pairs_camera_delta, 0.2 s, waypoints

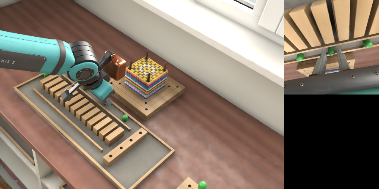R -120 14 1052, 18 45 88, -73 -53 42, 27. Camera 1593, 11 -71 -70

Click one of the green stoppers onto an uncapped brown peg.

position x=+2 y=+5 z=+10 rotation rx=+0.0 ry=+0.4 rz=+0.3
